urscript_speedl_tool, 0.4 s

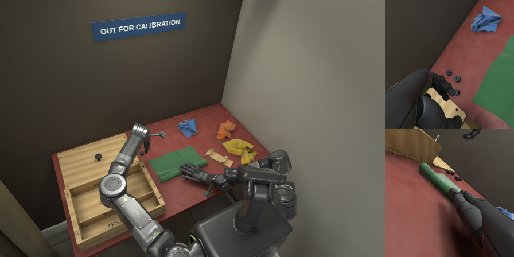R 96 1204 807, -33 92 22, -73 -40 56, 30, tips 55 103 75, 27 144 96, 4 154 102, -17 145 97, -40 122 86. L -157 1003 869, 1 100 -8, 8 -8 -99, 36, tips 15 -21 124, 24 -73 125, 6 -72 125, -10 -40 66, -21 -39 60. Base. Camera 2026, 6 69 72, 100 -9 0

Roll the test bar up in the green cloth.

speedl(in_tool([-0.019, 0.033, 0.016, 0.00, 0.00, 0.00]), a=5) # right
rq_move(174) # right
set_thumb([0.000, 0.000, 0.000]) # right
set_index([0.000, 0.000, 0.000]) # right
set_middle([0.000, 0.000, 0.000]) # right
set_ring([0.000, 0.000, 0.000]) # right
set_little([0.000, 0.005, -0.008]) # right
speedl(in_tool([0.000, 0.000, 0.000, 0.00, 0.00, 0.00]), a=5) # left
rq_move(160) # left
set_thumb([0.000, 0.000, 0.000]) # left
set_index([0.000, 0.000, 0.000]) # left
set_middle([0.000, 0.000, 0.000]) # left
set_ring([0.000, 0.000, 0.000]) # left
set_little([0.000, 0.000, 0.000]) # left
set_base([0.000, 0.000, 0.000])
